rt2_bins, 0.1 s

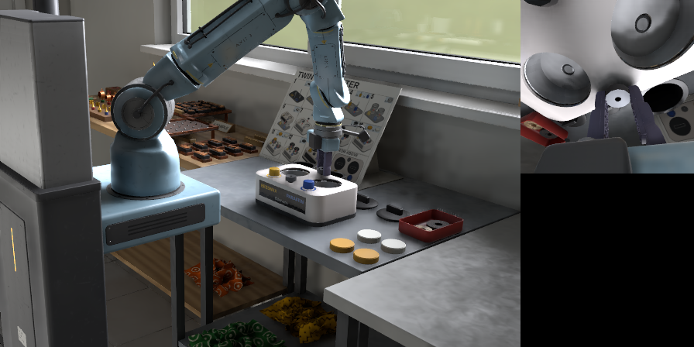R 507 -95 94, 0 0 -100, 31 95 0, 24. Base. Camera -598 -1191 556, 61 74 -29, 78 -63 2

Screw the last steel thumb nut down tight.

0 126 129 128 128 128 88 198 128 128 128
